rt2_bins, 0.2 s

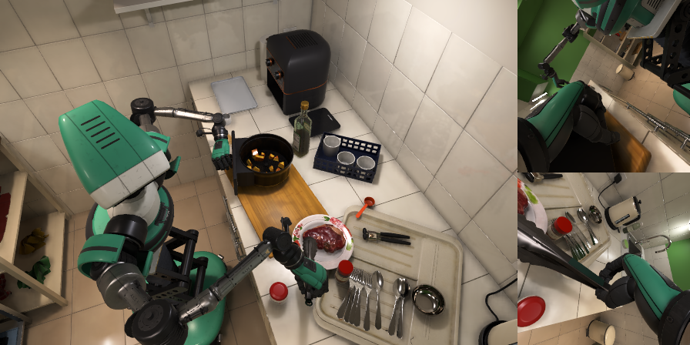R 601 -242 201, -6 -34 -94, 100 -9 -3, 11, tips 15 32 124, 24 57 125, 7 59 125, -10 43 56, -22 42 51. L 277 291 70, 29 -41 -86, 14 91 -39, 16, tips 18 1 124, 19 -29 87, 6 -31 76, -7 -24 79, -19 -37 104. Base. Camera 509 -565 1123, -6 63 -77, 100 6 -4

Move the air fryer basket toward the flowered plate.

0 128 128 128 128 128 128 255 128 128 128 128 128 128 128 128 128 128 128 128 128 128 128 130 127 132 128 128 128 213 128 128 128 128 128 127 128 128 128 128 128 128 128 128 128 128 128 128
